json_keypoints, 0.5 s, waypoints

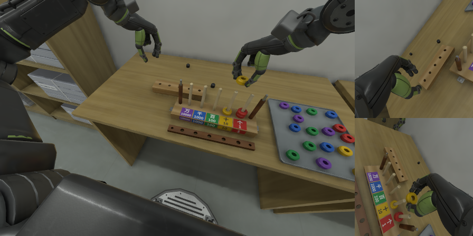R 475 -73 996, 2 2 -100, 76 65 2, 28, tips 15 24 124, 24 66 125, 6 68 125, -10 43 56, -22 42 51. L 516 253 1001, 2 -2 -100, -91 42 -3, 32, tips 15 -23 124, 24 -70 125, 6 -71 126, -10 -40 66, -21 -40 59. Base. Camera 94 23 1223, 60 18 -78, 29 -96 0
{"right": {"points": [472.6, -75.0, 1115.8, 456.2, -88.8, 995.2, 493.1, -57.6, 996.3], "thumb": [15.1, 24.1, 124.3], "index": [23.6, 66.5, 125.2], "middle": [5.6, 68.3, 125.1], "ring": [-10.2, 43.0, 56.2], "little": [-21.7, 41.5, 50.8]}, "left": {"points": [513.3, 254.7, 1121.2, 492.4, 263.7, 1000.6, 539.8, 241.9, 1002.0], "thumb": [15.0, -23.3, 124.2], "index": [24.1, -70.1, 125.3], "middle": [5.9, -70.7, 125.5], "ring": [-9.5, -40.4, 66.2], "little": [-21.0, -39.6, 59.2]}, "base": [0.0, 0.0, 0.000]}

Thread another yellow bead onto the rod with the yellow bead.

{"right": {"points": [473.5, -72.0, 1064.7, 461.6, -82.0, 944.5, 487.2, -60.3, 944.9], "thumb": [15.3, 35.8, 122.1], "index": [22.6, 62.2, 124.2], "middle": [5.6, 62.3, 123.2], "ring": [-10.6, 42.5, 55.8], "little": [-21.3, 41.5, 50.8]}, "left": {"points": [513.4, 254.7, 1121.2, 492.5, 263.6, 1000.5, 539.8, 241.9, 1001.9], "thumb": [15.3, -22.8, 124.5], "index": [24.1, -70.7, 125.5], "middle": [5.8, -70.9, 125.6], "little": [-20.7, -39.6, 59.3]}}
